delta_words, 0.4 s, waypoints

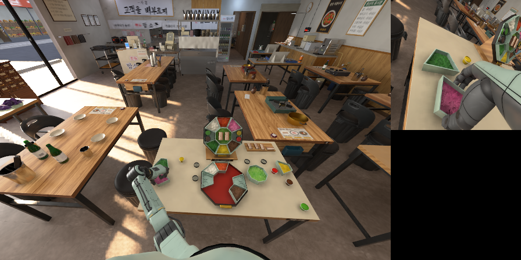R -250 845 483, 0 100 0, 62 0 79, 76, tips 19 8 148, 30 104 150, 9 103 150, -13 49 72. Base. Head 38 40. Camera 1684, 0 64 77, 100 0 0

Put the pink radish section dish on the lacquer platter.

R up 19 close 15t501516499i499493500m500492499r500502496 B500500500
